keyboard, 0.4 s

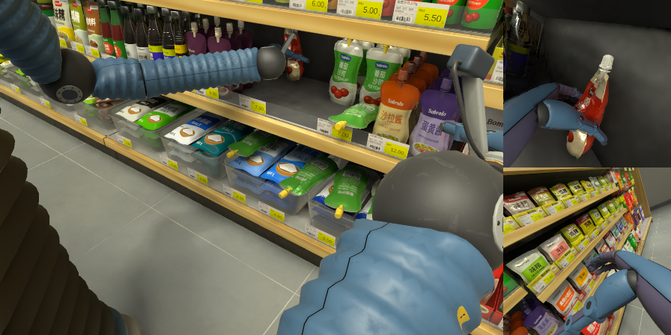R 286 209 342, 33 26 91, 94 0 -34, 116, tips 15 -27 139, 23 111 142, 6 111 142, -11 111 137. L 138 386 1140, 73 36 58, 61 5 -79, 61, tips 16 -10 144, 22 -87 144, 6 -85 144, -10 -93 139. Camera 866, -1 58 81, 100 2 0

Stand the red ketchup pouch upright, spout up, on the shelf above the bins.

L> z3 index 0 -6 -1 middle 0 -5 0 ring 0 -6 -1
